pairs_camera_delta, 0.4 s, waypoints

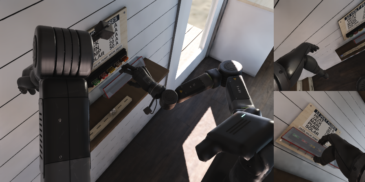R -51 -67 992, -70 -16 70, -34 -78 -52, 45, tips 15 16 124, 24 76 126, 7 76 125, -10 43 56, -22 42 51. L -177 13 505, -1 63 77, 79 48 -38, 96, tips 15 12 123, 21 -106 124, 4 -106 125, -13 -107 122, -28 -104 102. Base. Camera 906, 1 -63 -77

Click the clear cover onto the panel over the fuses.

R: position x=-24 y=-7 z=-9 rotation rx=+10.3 ry=-9.4 rz=+8.2 grip=-15 thumb thumb_x=+3 thumb_y=+32 thumb_z=-9 index index_x=-2 index_y=-16 index_z=-3 middle middle_x=-1 middle_y=-16 middle_z=-5 ring ring_x=+0 ring_y=-1 ring_z=+0 little little_x=+0 little_y=+0 little_z=+0 | L: position x=+0 y=+0 z=+0 rotation rx=-0.1 ry=+0.0 rz=+0.0 | base forward=+0 left=+0 turn_left=+0.0
